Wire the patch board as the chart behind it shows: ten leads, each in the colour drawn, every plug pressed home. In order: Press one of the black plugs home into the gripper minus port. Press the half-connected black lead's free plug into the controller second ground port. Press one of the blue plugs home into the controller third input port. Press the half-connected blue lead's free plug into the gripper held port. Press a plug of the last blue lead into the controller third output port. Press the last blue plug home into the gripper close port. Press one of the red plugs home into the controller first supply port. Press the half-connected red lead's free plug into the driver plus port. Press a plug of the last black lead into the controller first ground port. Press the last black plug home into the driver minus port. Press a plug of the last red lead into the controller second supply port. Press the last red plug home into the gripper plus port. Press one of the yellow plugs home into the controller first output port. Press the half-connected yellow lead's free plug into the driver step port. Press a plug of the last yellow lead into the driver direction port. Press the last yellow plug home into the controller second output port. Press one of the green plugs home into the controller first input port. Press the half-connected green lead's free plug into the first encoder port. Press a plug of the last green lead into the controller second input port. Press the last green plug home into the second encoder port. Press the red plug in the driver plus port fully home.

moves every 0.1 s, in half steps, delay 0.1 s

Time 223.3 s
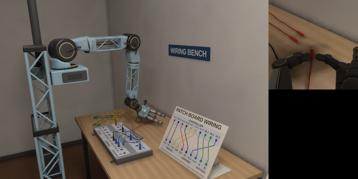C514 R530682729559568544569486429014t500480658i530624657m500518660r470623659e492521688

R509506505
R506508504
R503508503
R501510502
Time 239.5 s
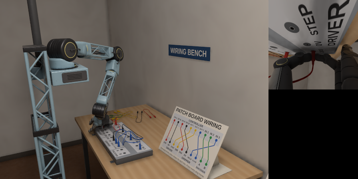C514 R432677688494570571400501491005t500484656i530604673m500514659r470600674e460545715

R505466476498500501500t500495501m500505501r500515488
R513446479486500502500t500496501m500504501r500506495e463440529
R522436490474500505500t500498500i500505496m500501500e411398561
R523432499467498505500r500505496e382378569
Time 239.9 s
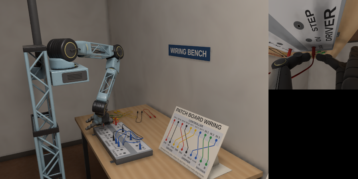C514 R434669684493574566400499491016t500479658i530621660m500519660r470620662e452533721

R526430504467500505500r500504496e367376560
R528426514472504506500i500502498e361380547
R525424528474508505500t500501501r500503497e357382532
R524424535474510505500r500503497e355390517
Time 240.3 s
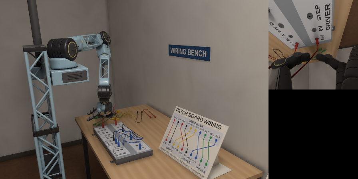C514 R438656685489585551401492492016t500479657i530623659m500519660r470621660e433515729

R527430543474514505500i500503497e358400505
R529446553474524505500e387398490
R529458562474532505500r500503497e426388475
R530462565471534504500t500500499e458380464
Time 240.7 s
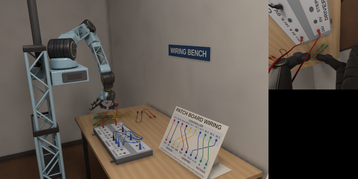C514 R443642693489593536401487505015t500480658i530622659m500519660r470620661e407493731

R533466560475536507500e491392460
R533476556478538510500r500503497e522418464
R539478551481538512500t500498500e538434468
R543476549482540514500t500497501r500503497e556436463
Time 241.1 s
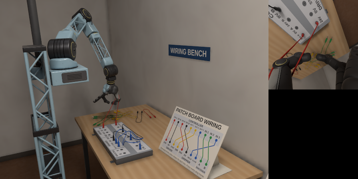C514 R449637706489597522409481536013t500482657i530622659m500519660r470619662e408471723

R546474550486546519500t500496501r500506494e571448463
R551470552491554524500
R553472551498558525500t500495501
R553474551505558526500
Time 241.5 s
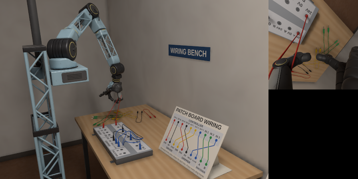C514 R454636714481595523429470564014t500481657i530622659m500519660r470618662e421467718

R550474555509554526500e560494476
R551476558512552523500t500498500e551496478
R546482561511550521500e540498482
R534498564512554519500t500501500e535510489
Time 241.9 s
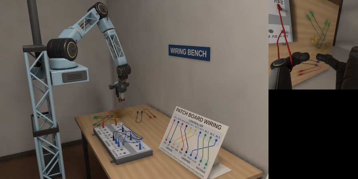C514 R464632725478587544471451583018t500477658i530622659m500519660r470619662e437466713

R536500572508556518500e523506492
R542498576502556519500t500503500e512498493
R547496578496556521500t500504499
R551496582491556524500t500507498
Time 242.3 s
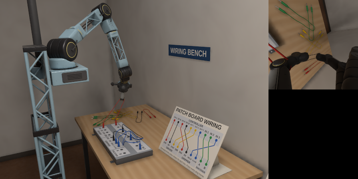C514 R471633739487581557514444582021t500474659i530622659m500519660r470619662e443469712

R556494589490556528500t500510498
R561490596491554534500t500513497r500503497e534492479
R564486603493554540500t500518496
R566484611494556546500t500523495r500503497
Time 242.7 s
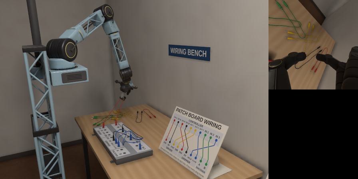C514 R479636752497580560557452567030t500465660i530622659m500519660r470619662e448471710

R548510581497558547500t500506499r500503497
R548514575508560543500t500498501e554536483
R545530574515562535500r500505496e538558503
R543550575520562526500e524578520
